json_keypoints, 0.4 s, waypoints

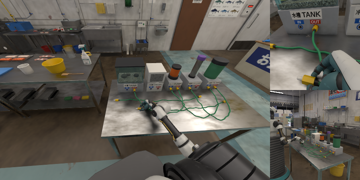R 469 -272 14, 24 63 -74, 92 -39 -4, 7, tips 15 30 125, 16 59 125, 6 43 68, -10 41 60, -21 40 54. Base. Head -24 42. Camera 82 -38 659, 66 -30 -69, -41 -91 1
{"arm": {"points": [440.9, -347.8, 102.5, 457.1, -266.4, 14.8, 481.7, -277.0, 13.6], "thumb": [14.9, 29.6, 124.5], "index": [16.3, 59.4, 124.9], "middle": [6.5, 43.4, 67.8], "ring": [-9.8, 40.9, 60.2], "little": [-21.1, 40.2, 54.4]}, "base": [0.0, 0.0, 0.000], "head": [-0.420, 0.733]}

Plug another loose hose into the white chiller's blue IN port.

{"arm": {"points": [439.2, -348.1, 99.4, 451.8, -264.8, 12.2, 483.3, -278.4, 10.5], "thumb": [14.9, 26.6, 124.5], "index": [15.0, 69.0, 125.3], "middle": [6.5, 43.4, 71.9], "ring": [-9.7, 40.6, 66.0], "little": [-21.2, 39.6, 59.0]}, "base": [-0.1, -0.1, 0.000], "head": [-0.418, 0.733]}
